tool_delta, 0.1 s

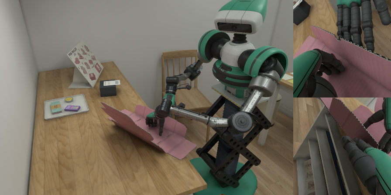R 121 759 1164, -4 99 -13, -27 -13 -95, 29, tips 55 104 74, 27 143 97, 4 153 102, -20 142 100, -40 123 85. L 41 737 1021, -2 100 0, 38 1 -93, 66, tips 11 -5 125, 20 -84 126, 4 -87 125, -13 -93 122, -27 -94 107. Base. Camera 1605, -1 47 88, 100 2 0

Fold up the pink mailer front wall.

R499501501500500500499t500500500i500500500m500500500r498505494l500500500 L502499507502501500498t504496500i500495500m500498500r500500500 B500500500
